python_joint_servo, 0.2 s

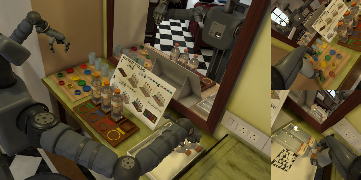R joints 78 72 -78 75 84 -52 5, 602 -526 95, -1 1 -100, 100 -2 -1, 24, tips 15 20 124, 15 74 126, 6 43 74, -10 40 66, -21 39 60. L joints 52 63 -10 119 84 -102 15, 447 317 278, 0 0 -100, -90 43 0, 53, tips 15 -13 124, 24 -80 125, 6 -81 125, -10 -40 66, -22 -39 60. Torso joints 641. Base. Camera -126 -820 966, 59 53 -62, 71 -70 7
right.servo_j([1.353, 1.259, -1.368, 1.307, 1.466, -0.912, 0.082])
right.gripper.move(0.024)
right.move_thumb(0.015, 0.020, 0.124)
right.move_index(0.015, 0.074, 0.126)
right.move_middle(0.006, 0.043, 0.074)
right.move_ring(-0.010, 0.040, 0.066)
right.move_little(-0.021, 0.039, 0.060)
left.servo_j([0.914, 1.097, -0.174, 2.079, 1.466, -1.778, 0.270])
left.gripper.move(0.053)
left.move_thumb(0.015, -0.013, 0.124)
left.move_index(0.024, -0.080, 0.125)
left.move_middle(0.006, -0.081, 0.125)
left.move_ring(-0.010, -0.040, 0.066)
left.move_little(-0.022, -0.039, 0.060)
torso.move(0.641)
base.move(0.000, 0.000, 0.000)

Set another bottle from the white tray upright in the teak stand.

right.servo_j([1.332, 1.243, -1.356, 1.224, 1.500, -0.888, 0.005])
right.move_middle(0.006, 0.044, 0.075)
left.servo_j([0.912, 1.099, -0.173, 2.079, 1.467, -1.777, 0.269])
left.gripper.move(0.052)
left.move_index(0.024, -0.080, 0.126)
left.move_ring(-0.010, -0.040, 0.065)
left.move_little(-0.021, -0.039, 0.060)
